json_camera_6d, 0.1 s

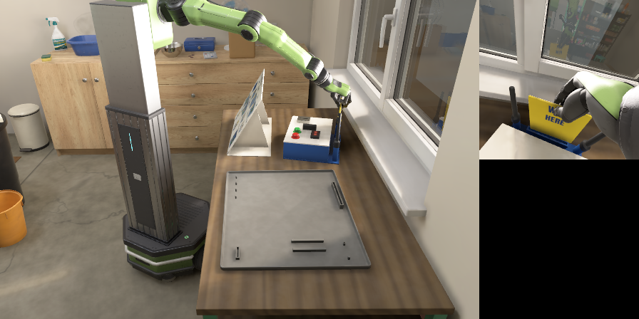R 427 -233 1636, 19 67 71, 96 3 -28, 0, tips 14 40 123, 23 53 125, 6 53 125, -10 43 56. Base. Camera 825, -2 -87 -49
{"arm": {"position": [0.427, -0.233, 1.636], "rotation": [0.210, -0.738, 0.641, 0.959, 0.027, -0.284], "gripper": 0.000, "thumb": [0.014, 0.040, 0.123], "index": [0.023, 0.053, 0.125], "middle": [0.006, 0.053, 0.125], "ring": [-0.010, 0.043, 0.056]}, "base": [0.000, 0.000, 0.000]}

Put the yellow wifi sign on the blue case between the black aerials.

{"arm": {"position": [0.429, -0.225, 1.640], "rotation": [0.209, -0.738, 0.641, 0.959, 0.026, -0.283], "gripper": 0.000, "thumb": [0.019, 0.082, 0.097], "index": [0.018, 0.030, 0.113], "middle": [0.004, 0.030, 0.110], "ring": [-0.010, 0.043, 0.056]}, "base": [0.000, 0.000, 0.000]}
